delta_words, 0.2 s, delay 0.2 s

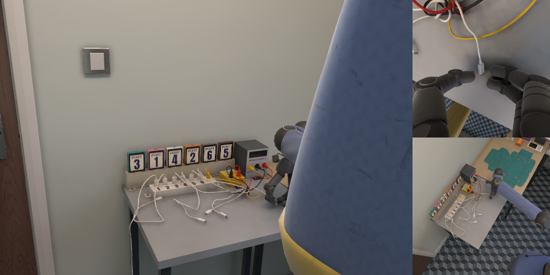R 269 590 1084, -28 94 -18, 80 33 51, 23, tips 0 -23 158, 15 24 159, -15 21 160. Base. Camera 602, 1 31 95, 100 -4 0

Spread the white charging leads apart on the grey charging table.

R right 5 up 17 away 3 tipaway 3 tipright 5 close 1t500500500i500497501m500500501 B500500500
